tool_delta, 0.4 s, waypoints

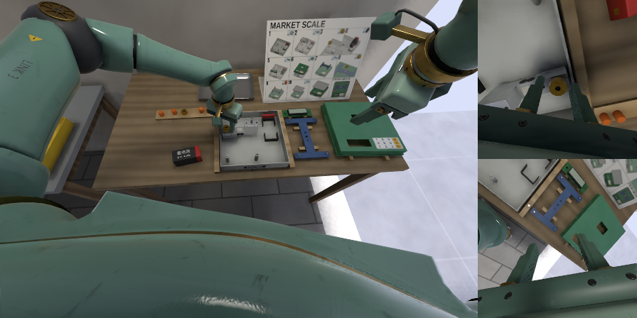R 273 256 256, 6 94 33, 50 -32 80, 62. L -48 497 386, -1 100 0, -91 -1 42, 40. Base. Camera 566, 0 90 45, 100 0 0

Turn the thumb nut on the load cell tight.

R500500500 L498500500501500400500 B500500500
